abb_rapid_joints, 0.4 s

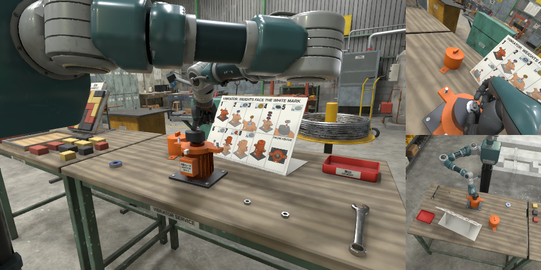R joints 81 53 -90 122 -122 55 -120, 489 -48 1023, -8 19 -98, 93 36 0, 15, tips 17 26 106, 17 68 108, 7 43 72, -10 40 64, -22 40 57. Torso joints 765. Base. Camera -140 -499 1190, 81 54 -23, 55 -83 -4
MoveAbsJ [81.3,53.3,-90.1,122.2,-122.1,55.3,-120.0], vmax, fine, tool0;
g_MoveTo 15.1;
Set_thumb [17.2,25.8,106.5];
Set_index [17.2,68.5,107.8];
Set_middle [6.6,43.3,72.5];
Set_ring [-9.6,39.9,64.1];
Set_little [-21.8,40.2,57.3];
Set_torso [765.3];
Set_base [0.0,0.0,0.0];

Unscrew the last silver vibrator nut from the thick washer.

MoveAbsJ [79.8,49.9,-89.0,125.0,-131.5,64.8,-102.7], vmax, fine, tool0;
g_MoveTo 15.0;
Set_thumb [17.2,25.8,106.4];
Set_index [16.7,69.0,107.7];
Set_middle [6.6,43.3,73.6];
Set_ring [-9.6,40.1,65.8];
Set_little [-21.7,40.2,58.2];
Set_base [0.0,-0.1,0.0];
